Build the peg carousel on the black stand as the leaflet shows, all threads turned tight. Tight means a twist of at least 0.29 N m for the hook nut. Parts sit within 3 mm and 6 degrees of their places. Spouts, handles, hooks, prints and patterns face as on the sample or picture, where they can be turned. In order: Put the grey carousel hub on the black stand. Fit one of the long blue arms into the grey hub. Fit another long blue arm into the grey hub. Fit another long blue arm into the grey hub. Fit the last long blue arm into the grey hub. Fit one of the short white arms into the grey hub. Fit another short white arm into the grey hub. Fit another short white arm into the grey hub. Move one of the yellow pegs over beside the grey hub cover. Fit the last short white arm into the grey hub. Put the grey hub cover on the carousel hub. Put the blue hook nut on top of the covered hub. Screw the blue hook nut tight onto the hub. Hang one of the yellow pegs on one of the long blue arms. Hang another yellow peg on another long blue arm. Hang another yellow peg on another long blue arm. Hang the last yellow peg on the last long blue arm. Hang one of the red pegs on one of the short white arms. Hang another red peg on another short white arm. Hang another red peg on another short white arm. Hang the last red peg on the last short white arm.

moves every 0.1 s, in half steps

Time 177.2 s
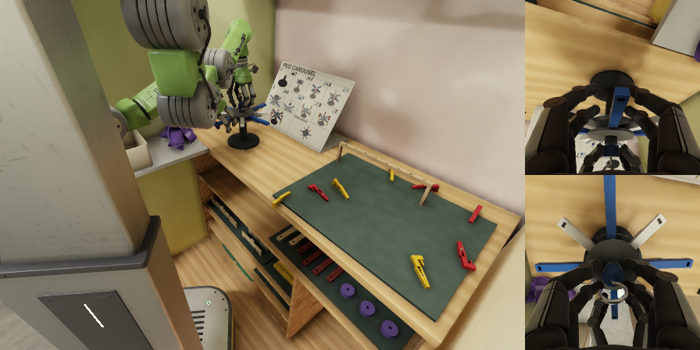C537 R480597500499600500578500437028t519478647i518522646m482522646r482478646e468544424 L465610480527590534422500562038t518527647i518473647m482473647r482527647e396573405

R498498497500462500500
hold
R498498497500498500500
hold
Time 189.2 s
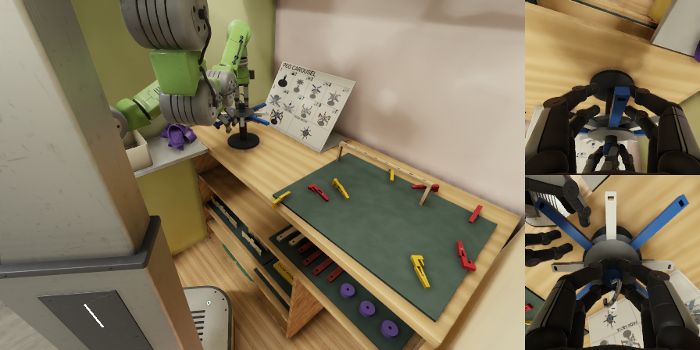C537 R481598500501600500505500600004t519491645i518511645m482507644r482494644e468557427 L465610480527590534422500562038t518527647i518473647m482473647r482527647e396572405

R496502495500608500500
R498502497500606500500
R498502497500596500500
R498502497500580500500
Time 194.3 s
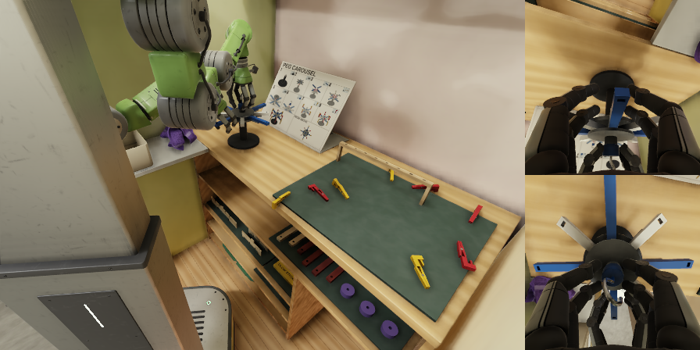C537 R480597500499600500574500432028t518478647i518522647m482522647r482478647e468545424 L465610480527590534422500562038t518527647i518473647m482473647r482527647e396573405

R498498497
hold
hold
Rt500506500i500495500m500495500r500505500
R499498498
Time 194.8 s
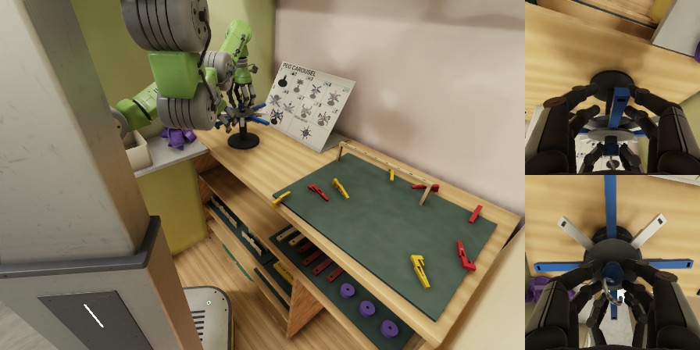C537 R480597500500600500574500433027t518479647i518521647m482521647r482478647e468545424 L465610480527590534422500562038t518527647i518473647m482473647r482527647e396573405

R499496498500504500500t500506500i500495500m500495500r500505500
R498498497500508500500t500506500i500495500m500495500r500505500
R498500497500518500500t500506500i500495500m500495500r500505500
R498502497500532500500t500506500i500495500m500495500r500505500
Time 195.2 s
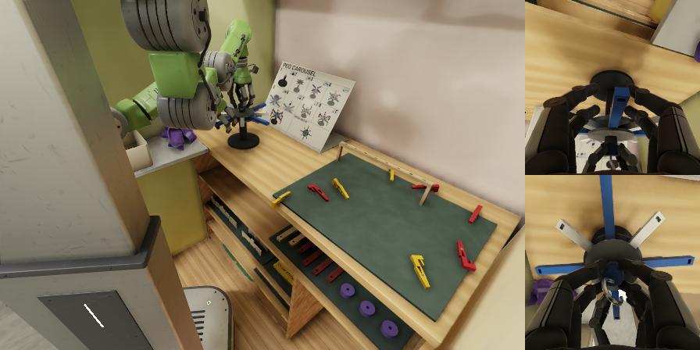C537 R480597500500600500569500427014t518486647i518515647m482515647r482485647e468545424 L465610480527590534422500562038t518527647i518473647m482473647r482527647e396573405

R499502498500564500500t500500499i500495500m500495500r500505500
R498504497500596500500t500506498i500494498m500494498r500506498
R498502497500608500500t500512495i500485494m500485494r500514494
R498502497500610500500t500518492i500478489m500478489r500522489
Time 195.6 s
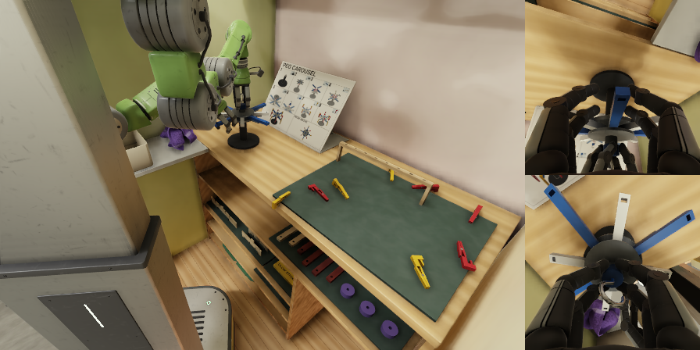C537 R481598500500600500512500401005t518490646i518511646m482511646r482488646e468549424 L465610480527590534422500562038t518527647i518473647m482473647r482527647e396573405

R499500498500612500500t500517492i500477488m500477488r500524488
R499498498500612500500i500480490m500481490r500519490
R499498498500612500500t500512494i500483492m500484492r500516492
R498498497500612500500t499510495i500485493m500486493r500514493
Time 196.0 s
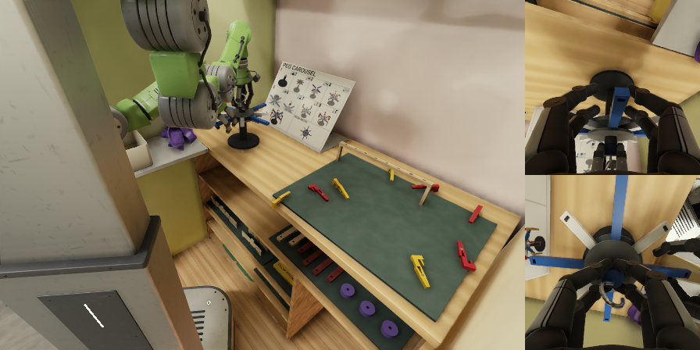C537 R481598500500600500434500425000t519493645i518508645m482508645r482492645e468554426 L465610480527590534422500562038t518527647i518473647m482473647r482527647e396573405

R498498497500610500500t499509496i500487494m500487494r500512495
R499498498502610499500t499508496i500488495m500488495r500511495
R500498497502612499500i500489495m500489495e501512504
R499498496500612500500t499507497m500490496r500510496
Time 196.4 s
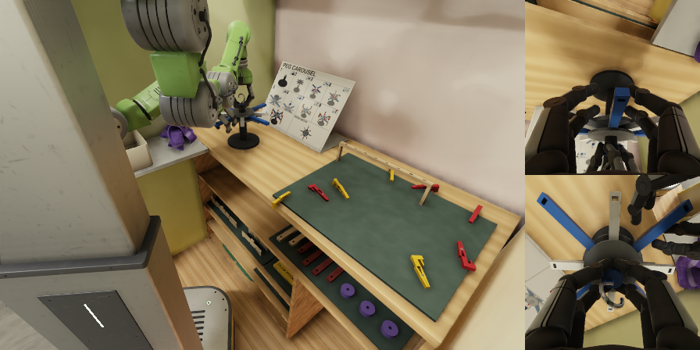C537 R481598500501600501400501499000t519492645i518509645m482508645r482492645e468558426 L465610480527590534422500562038t518527647i518473647m482473647r482527647e396573405

R498498497501612502500i500490496r500509496e504502505
R500498497500610500500m500491496e502498503
R499498496500610500500t499506497i500491496r500509496e502498503
R498498497500612500500i500491497m500492497r500508497e502498503
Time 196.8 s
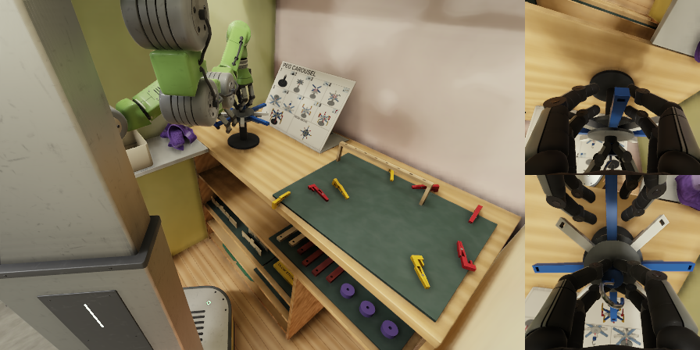C537 R481598500501600500433500574001t519492646i518509645m482508646r482492645e468558427 L465610480527590534422500562038t518527647i518473647m482473647r482527647e396572405

R498500497500612500500t499505498i500492497r500507497e500498503
R499500496500612500500m500493497e500496500 Le501500502
R499500496500612500500i500492497e501500502
R498500497500612500500r500506497e501504502
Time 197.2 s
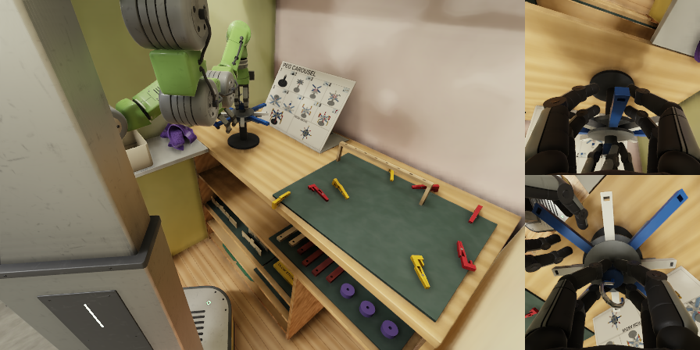C537 R481598500500600500511500599002t519492646i518509646m482509646r482492645e468558427 L465610480527590534422500562038t518527647i518473647m482473647r482527647e396573405

R498500497500612500500i500493497m500493497
R496500495500608500500r500506498
R496500495500592500500
R498500497500572500500
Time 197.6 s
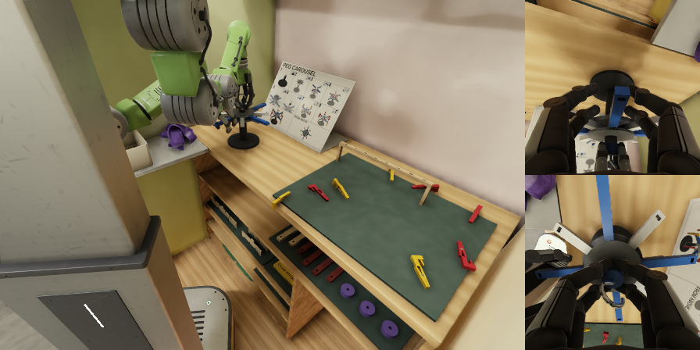C537 R481598500500600500578500562002t519492646i518510646m482509646r482491645e469561428 L465610480527590534422500562038t518527647i518473647m482473647r482527647e396573405

R498498497500540500500r500506497
hold
hold
Rm500494497r500505498
Rt499501499i500498499m500498499r500501499
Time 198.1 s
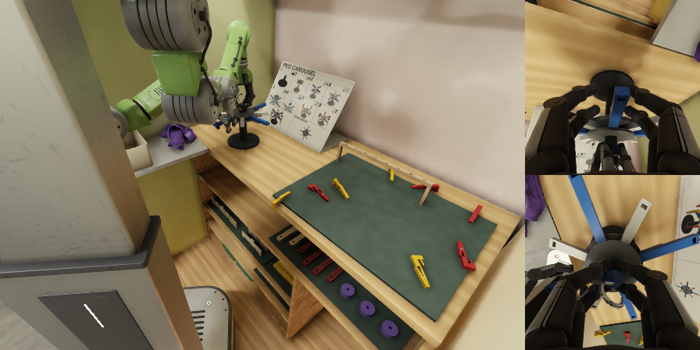C537 R481598500500600500588500547002t519492646i518510646m482509646r482491645e469562428 L465610480527590534422500562038t518527647i518473647m482473647r482527647e396573405

Rt500492500i500506500m500507500r500493500
Rt500487501i500511501m500512501r500488501
Rt500486501i500512501m500513501r500487502
Ri500512501m500512501r500488501
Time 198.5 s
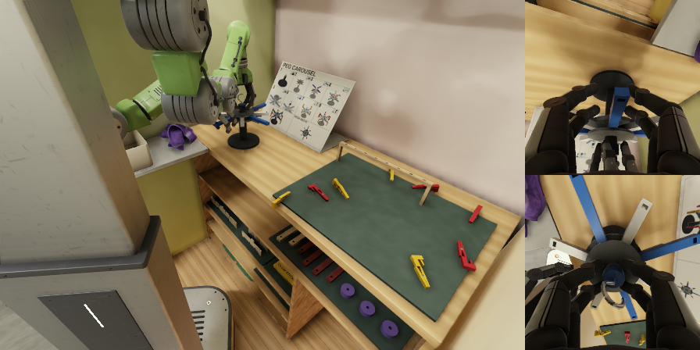C537 R480598499500600499588500548024t519479647i518519646m482520646r482480646e469562428 L465610480527590534422500562038t518527647i518473647m482473647r482527647e396573405

Rt500497500i500507501m500505501r500495501
Ri500501500m500501500r500499500
hold
hold
R498496497502496499500m500499500
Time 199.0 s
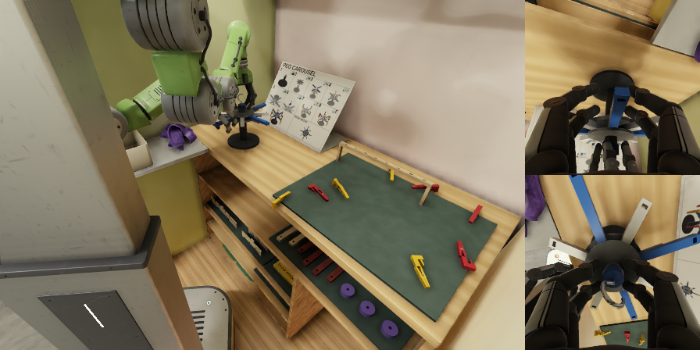C537 R481598499500600499588500548029t519478647i518523646m482523647r482478647e469562428 L465610480527590534422500562038t518527647i518473647m482473647r482527647e396573405

R498494497502484499500
R498494497500466500500
R499494498500434500500
R499494498500404500500e499478496 Le501500502
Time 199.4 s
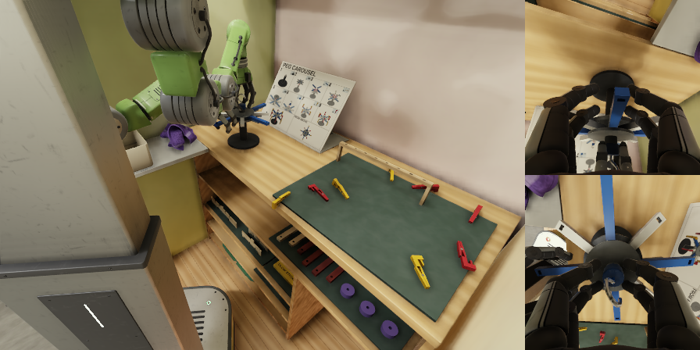C537 R481597499500600500564500577029t519478647i518522646m482522647r482478647e468560427 L465610480527590534422500562038t518527647i518473647m482473647r482527647e396573405

R498496497500392500500
R498498497500388500500
R499498498500388500500
R499498498500388500500
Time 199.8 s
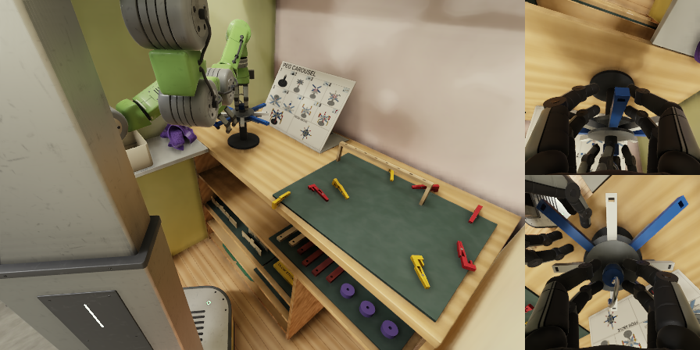C537 R481597500500600500484500599029t519478647i518522646m482522647r482478647e468556426 L465610480527590534422500562038t518527647i518473647m482473647r482527647e396573405

R498498497500390500500
R498498497500390500500
R498498497500388500500
R498498497500388500500
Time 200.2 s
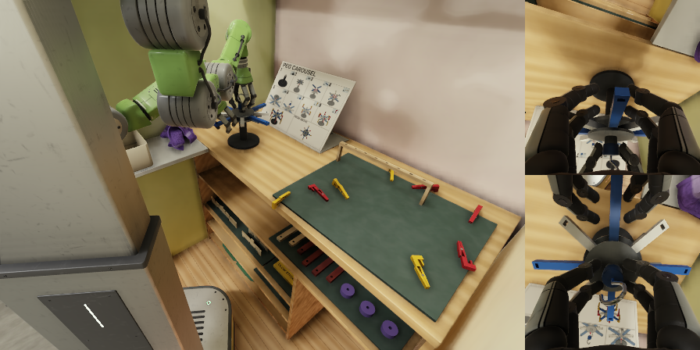C537 R481597499500600500416500554029t519478647i518522646m482522647r482478647e468552425 L465610480527590534422500562038t518527647i518473647m482473647r482527647e396573405

R499498498500390500500
R499498498502390499500
R498498497502388499500
R498498497500388500500
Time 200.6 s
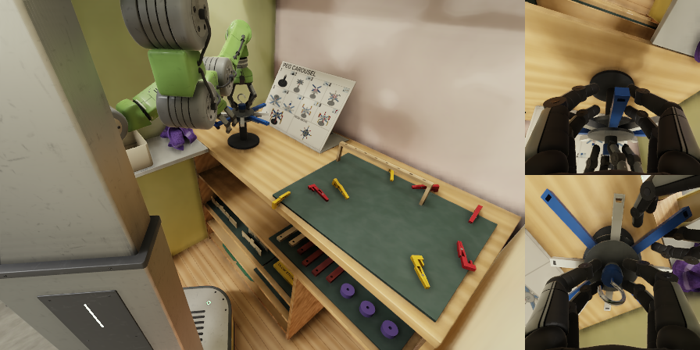C537 R480597499500600500404500472029t519478647i518522646m482522647r482478647e468548424 L465610480527590534422500562038t518527647i518473647m482473647r482527647e396573405

R498498497500390500500
R499496498500388500500
R499498498499388498500
R498498497502388499500e500496503
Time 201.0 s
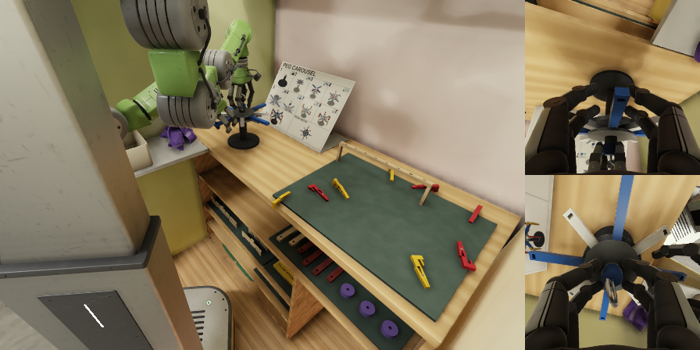C537 R481597500500600500457500410029t519478647i518522646m482522647r482478647e468544424 L465610480527590534422500562038t518527647i518473647m482473647r482527647e396573405

R498498497502388499500
R498498497500390500500e501506504 Le500494503
R498496497500388500500
R500498497500390500500e501500502
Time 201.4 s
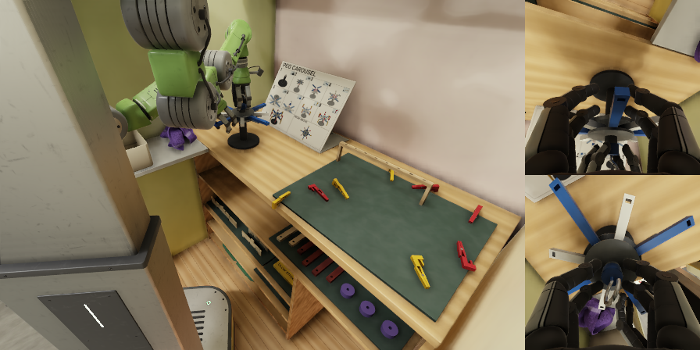C537 R480597499500600500539500408029t519478647i518522646m482522647r482478647e468544424 L465610480527590534422500562038t518527647i518473647m482473647r482527647e396573405

R499498498500408500500
R499498498500430500500e501506504 Le501498502
R498498497500460500500
hold
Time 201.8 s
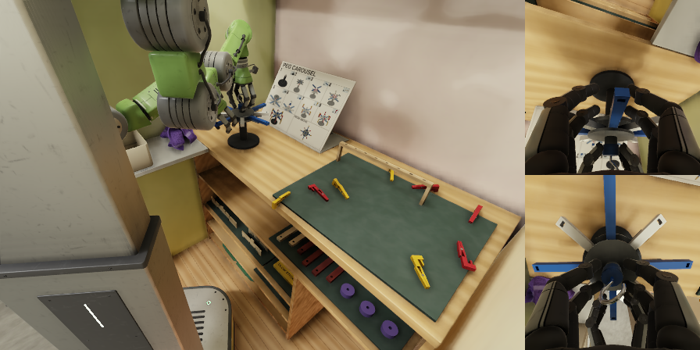C537 R481597499500600500575500433029t519478647i518522646m482522647r482478647e468545424 L465610480527590534422500562038t518527647i518473647m482473647r482527647e396573405

R498498497502498499500
hold
hold
Rt500503500i500498500m500497500r500503500
Rt500505500i500495500m500495500r500505500
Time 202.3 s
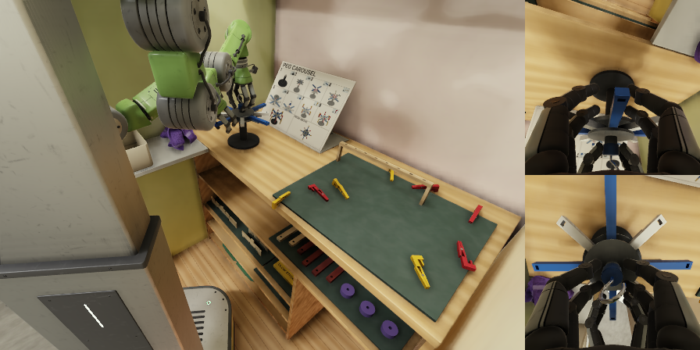C537 R481597499500600500575500434028t519478647i518522646m482522647r482478647e468545424 L465610480527590534422500562038t518527647i518473647m482473647r482527647e396573405

Rt500505500m500495500r500505500
Rt500505500i500495500m500495500r500505500
Rt500505500i500495500m500495500r500505500
Rt500505500i500495500m500495500r500505500
